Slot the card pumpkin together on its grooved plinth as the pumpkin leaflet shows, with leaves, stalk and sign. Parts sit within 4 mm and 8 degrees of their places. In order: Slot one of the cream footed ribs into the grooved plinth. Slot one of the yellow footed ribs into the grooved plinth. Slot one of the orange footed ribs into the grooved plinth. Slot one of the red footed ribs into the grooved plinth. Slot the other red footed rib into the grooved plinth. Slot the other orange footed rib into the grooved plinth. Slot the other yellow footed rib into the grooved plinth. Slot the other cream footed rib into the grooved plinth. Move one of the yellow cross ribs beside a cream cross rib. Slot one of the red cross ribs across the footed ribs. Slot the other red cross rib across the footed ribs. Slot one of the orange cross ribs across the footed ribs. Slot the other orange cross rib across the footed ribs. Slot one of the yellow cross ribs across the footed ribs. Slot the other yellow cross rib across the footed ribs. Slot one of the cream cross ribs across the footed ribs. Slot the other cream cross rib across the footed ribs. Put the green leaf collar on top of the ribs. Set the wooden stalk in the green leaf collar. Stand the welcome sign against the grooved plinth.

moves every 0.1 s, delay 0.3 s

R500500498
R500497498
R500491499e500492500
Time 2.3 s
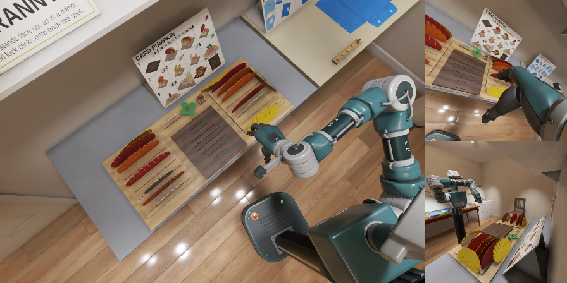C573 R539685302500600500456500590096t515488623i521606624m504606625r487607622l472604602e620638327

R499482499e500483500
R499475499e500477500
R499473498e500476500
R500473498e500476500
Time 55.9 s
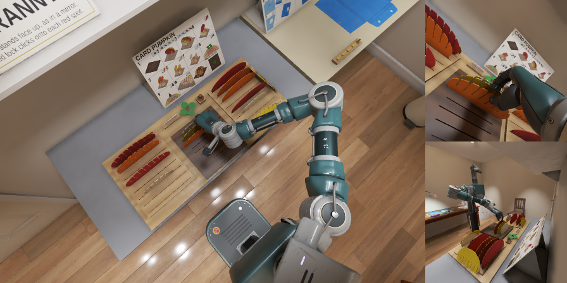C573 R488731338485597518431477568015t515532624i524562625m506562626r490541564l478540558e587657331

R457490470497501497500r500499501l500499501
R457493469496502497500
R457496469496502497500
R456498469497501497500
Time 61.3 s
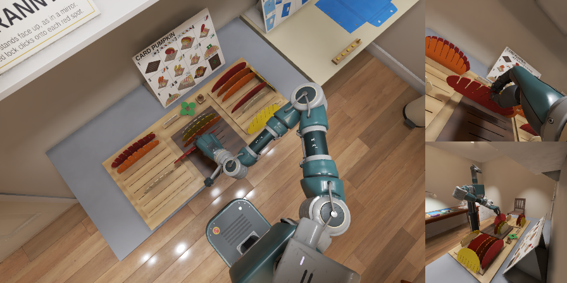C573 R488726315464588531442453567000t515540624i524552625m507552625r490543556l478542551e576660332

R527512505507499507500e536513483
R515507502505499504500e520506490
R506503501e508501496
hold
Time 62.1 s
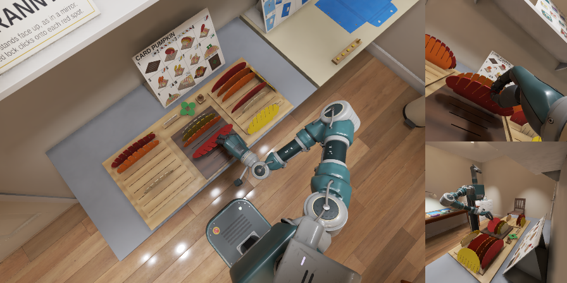C573 R507734321449574544451433556000t515540624i524552625m507552625r490543556l478542551e606673323

hold
R499499498
R499499498500500501500
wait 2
R500499499
R500500499
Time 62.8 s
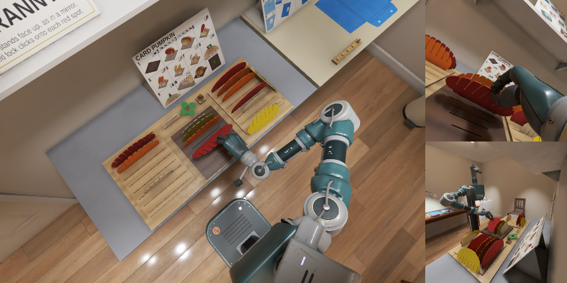C573 R507733321449574544451433556000t515540624i524552625m507552625r490543556l478542551e606673323

R500503498501498501500m498493496
R500506497502496501500
R500507497502496501500
R500505498
R498503500500499501500
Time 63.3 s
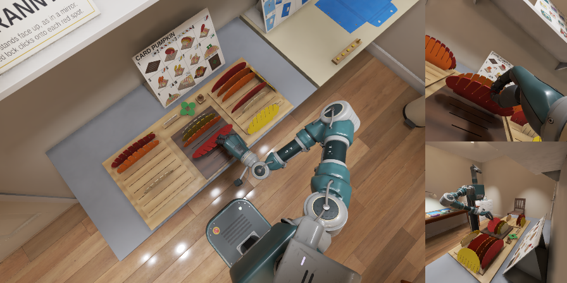C573 R507734320448573544451432555000t515540624i524552625m507552625r490543556l478542551e606673323

R495501503
R492501503501502500500
R491501502502505498500
R489502502502507495500
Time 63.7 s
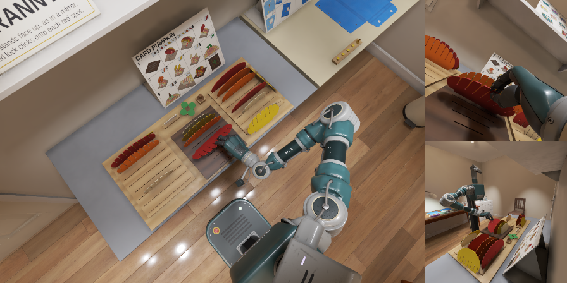C573 R507736320445572543450431552000t515540624i524552625m505552625r490543556l478542551e606674322

R488501504501507492500
R488498507496505490500e486493507
R489495511491502489500e494482507
R489494515487501488500
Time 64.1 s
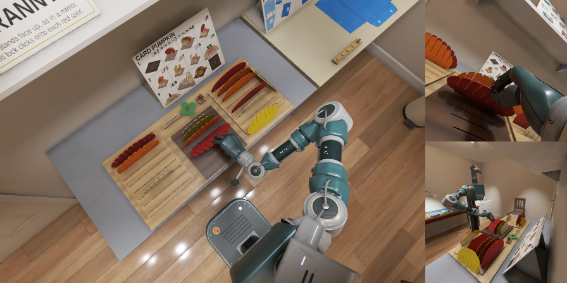C573 R504737322450573547451432554000t515540624i524552625m505552625r490543556l478542551e601677324

R488495514485500487500
R487496514485500487500
R487498514485500487500
R487499513487500489500
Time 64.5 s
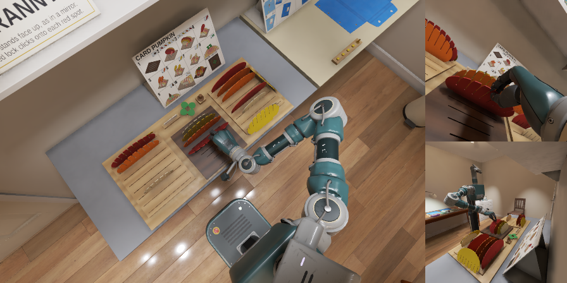C573 R499736326464584540444446562000t515540624i524552625m505552625r490543556l478542551e596672326

R489501511490500491500e486485505
R494502506494500495500e490490503
R498502501
hold
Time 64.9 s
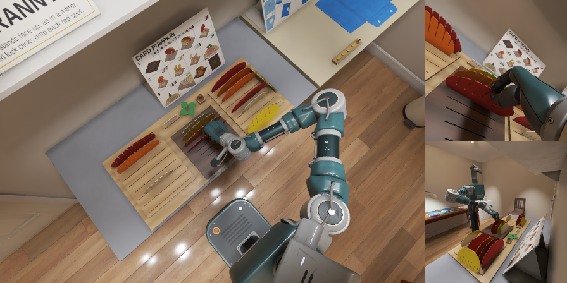C573 R494735332480595522436470571000t515540624i524552625m505552625r490543556l478542551e593664329

hold
hold
Rt500509497i499495498m500495497
Rt500503499i500498499m500498499
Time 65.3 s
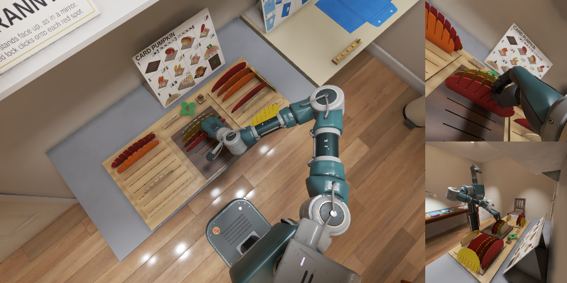C573 R493735333484597517435477572000t515540624i524552625m505552625r490543556l478542551e590661330

Rt500499500i500501500m500501500
Rt500498500i500501500m500501500
Rt500498500i500502500m500502500
R500501498t500498500i500503500m500502500
Rt500494500i500507500m500507500r500499501l500499501
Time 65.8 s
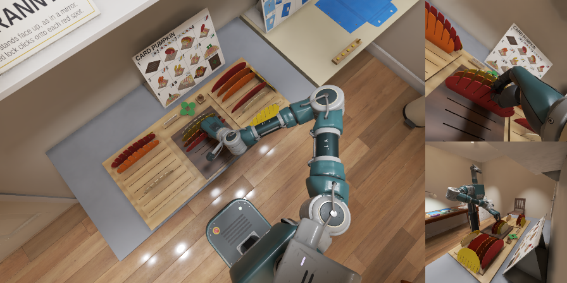C573 R493736333484597517435477572000t514539624i524553625m505553625r490543556l478542551e590661330

Ri500507500m500507500r500499502
Rt501496500r500498506l501498505
Rm501503500r500499504l501499504
R500498498r500498507l501498504
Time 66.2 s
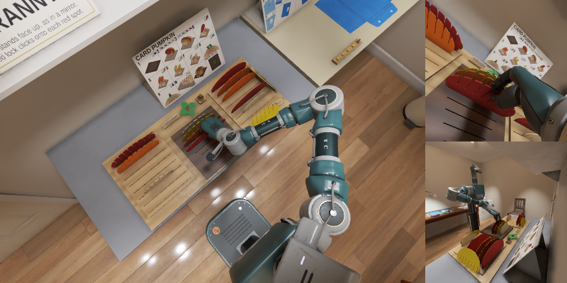C573 R493736333484597517435477572005t514536624i524556625m505556625r490543556l478541551e590661330

R500489498r500499505l500500504
R498479498
R488470496500500499500r500500502l500500502
R477467493499500498500l501500501
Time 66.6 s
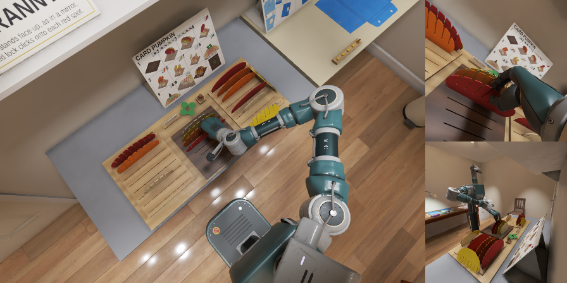C573 R493736333484597517435477572015t515532624i524561625m506562625r490541561l479539556e590661330

R461473489498500497500
R450482487497500497500e447486507
R444489486496500497500e439489503
R443492487497501497500e440494499
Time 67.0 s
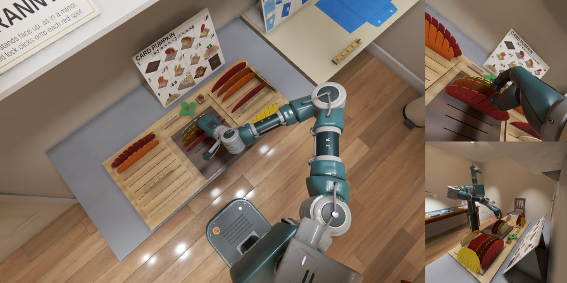C573 R489726332485598516435478572015t515532624i524561625m506562625r490540566l478539559e587657331

R443496487497501497500e441499495
R443498488497500497500e443501491
R443500490497500497500e444502486
R443502490497500498500e445503482
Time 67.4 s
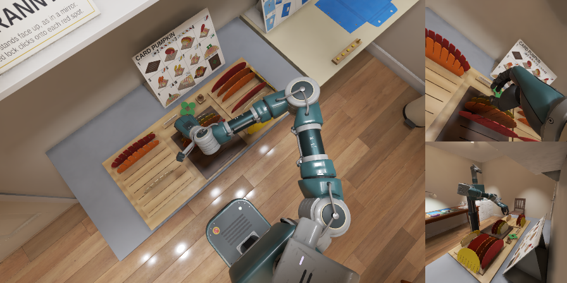C573 R467720327490599512434485574015t515532624i524562625m506562625r490540566l479539559e564653332

R443504489497500498500
R443505489498500498500
R443507489498500498500
R445509489498500498500
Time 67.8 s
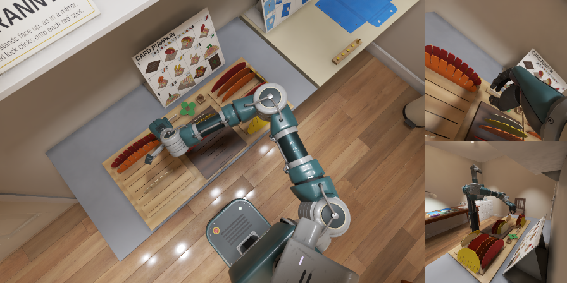C573 R444721322494600507434491574015t515532624i524562625m506562625r490540566l479539559e541653326

R450509489498500499500
R458510491499500499500e460521461
R474513494e475524471
R489516497500501500500e488523482
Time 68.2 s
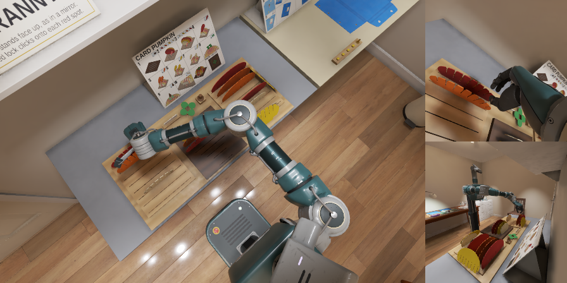C573 R420724318498600502433497575015t515532624i524562625m506562625r490540566l479539559e519658314

R499511500e497515493
hold
hold
hold
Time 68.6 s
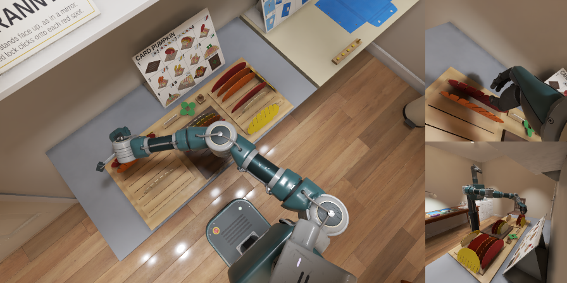C573 R408729315500600500434500575015t515532624i524562625m506562625r490540566l479539559e508666302

hold
hold
hold
hold
R502500499
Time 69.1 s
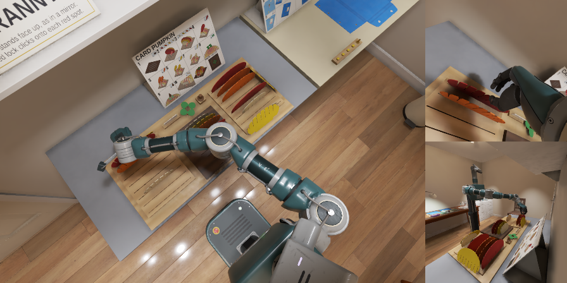C573 R408730315500600500434499575015t515532624i524562625m506562625r490540566l479539559e508668302

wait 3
R501507499t500501500i500497500m500498500
R502515499t500503500i500495500m500496500
R502518498i500495500
R502514498t500503501i500494500m500496501
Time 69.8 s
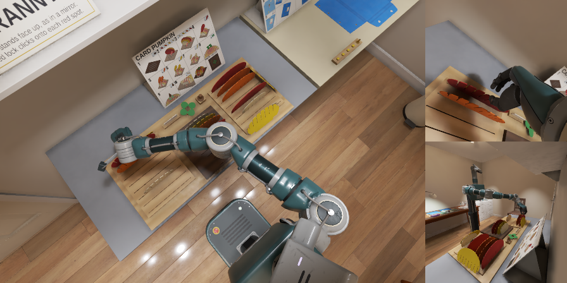C573 R408730315500600500434499575015t515532624i524562625m506562625r490540566l479539559e509668302

R501507499t500503501i500494500m500496501
R501502499t500504500i499494500m500495500
Rt500506500m500494500
Rt500506499m500495499
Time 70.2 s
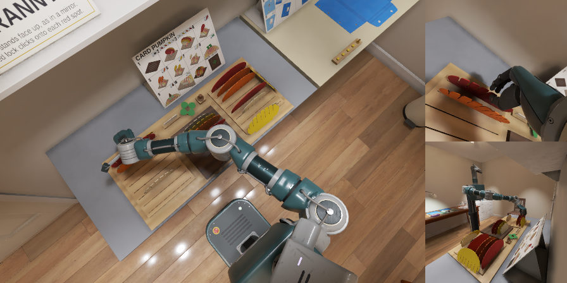C573 R409736315500600500434500575008t515534624i524556626m506558625r490540566l479539559e508671301

R501498499t500504499i499496499m500499499
R501490499t501509496i499493497m499497497r500500498l500500499
R500479499t501514494i498491496m499495496r500500497l500500497
R500465498
